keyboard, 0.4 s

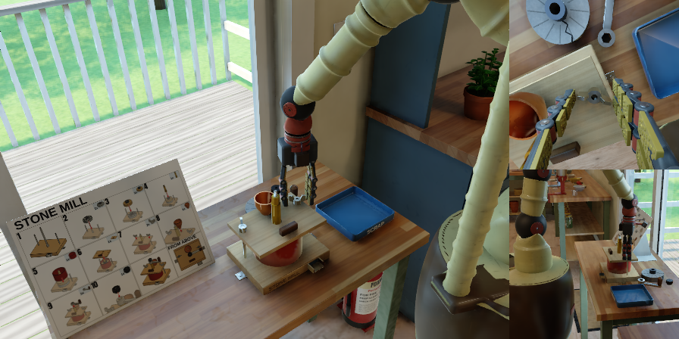R 76 742 948, 0 100 0, 98 0 21, 54. Camera 892, -3 56 83, 100 5 0

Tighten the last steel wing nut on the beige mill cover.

> f1 q31 x40
